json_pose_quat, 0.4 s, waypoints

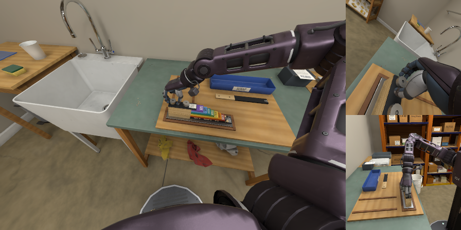R 465 -77 959, 0 -1 -100, 54 84 0, 29, tips 13 19 105, 20 60 106, 5 60 105, -9 33 52, -18 33 46. Base. Camera 125 -16 1303, 61 -11 -79, -18 -98 0
{"arm": {"position": [0.465, -0.077, 0.959], "rotation": [0.003, 0.284, 0.959, -0.002], "gripper": 0.029, "thumb": [0.013, 0.019, 0.105], "index": [0.020, 0.060, 0.106], "middle": [0.005, 0.060, 0.105], "ring": [-0.009, 0.033, 0.052], "little": [-0.018, 0.033, 0.046]}, "base": [0.000, 0.000, 0.000]}

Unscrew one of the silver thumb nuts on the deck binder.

{"arm": {"position": [0.464, -0.077, 0.960], "rotation": [0.001, 0.560, 0.828, -0.001], "thumb": [0.012, 0.019, 0.105], "ring": [-0.009, 0.034, 0.056], "little": [-0.017, 0.033, 0.049]}}
